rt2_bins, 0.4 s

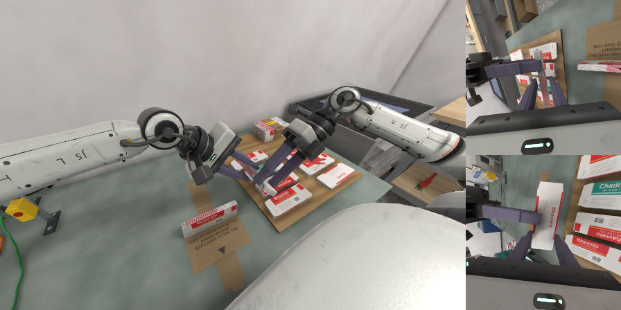R 307 -283 995, 12 70 -71, -12 -69 -71, 57. L 358 -268 1004, -13 -69 -71, 9 70 -70, 32. Base. Camera 139 -51 1316, 62 -46 -64, -59 -81 0

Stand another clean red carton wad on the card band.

0 128 128 128 128 128 128 148 126 117 117 129 129 129 191 128 128 128
